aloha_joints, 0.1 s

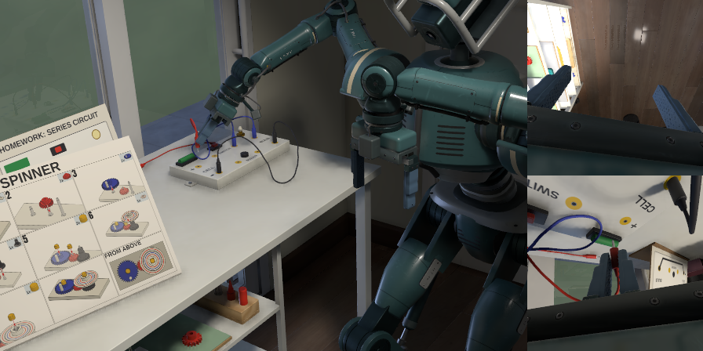R joints 59 129 -77 120 -98 34 -149, 298 -601 877, 58 -27 -77, 44 90 1, 11. L joints 122 37 -95 105 -62 97 -111, 396 130 1006, 0 0 -100, 0 100 0, 110. Torso joints 261. Base. Camera 1313 989 1615, -55 -72 -41, -78 63 -6
[2.122, 0.647, -1.663, 1.840, -1.083, 1.687, -1.940, 1.00, 1.029, 2.247, -1.337, 2.093, -1.716, 0.595, -2.606, 0.10, 0.261, 0.000, 0.000, 0.000]

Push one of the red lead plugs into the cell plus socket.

[2.122, 0.647, -1.663, 1.840, -1.083, 1.687, -1.940, 1.00, 1.028, 2.244, -1.339, 2.095, -1.726, 0.593, -2.596, 0.00, 0.261, 0.000, 0.000, 0.000]
